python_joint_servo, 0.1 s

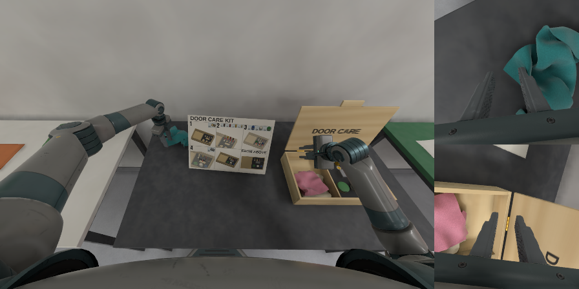R joints 2 42 -1 125 34 -86 114, 552 -409 166, 56 0 -83, 83 0 56, 30. L joints 66 30 -85 57 76 -73 -76, 721 299 38, -1 1 -100, 97 -26 -1, 42. Torso joints 852. Base. Head 0 52. Camera 131 -1 770, 61 0 -79, 0 -100 0
right.servo_j([0.038, 0.733, -0.022, 2.189, 0.589, -1.493, 1.985])
right.gripper.move(0.030)
left.servo_j([1.144, 0.518, -1.490, 0.997, 1.322, -1.266, -1.326])
left.gripper.move(0.042)
torso.move(0.852)
base.move(0.000, 0.000, 0.000)
head.move(0.000, 0.906)

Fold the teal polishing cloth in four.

left.servo_j([1.139, 0.518, -1.489, 0.992, 1.321, -1.261, -1.331])
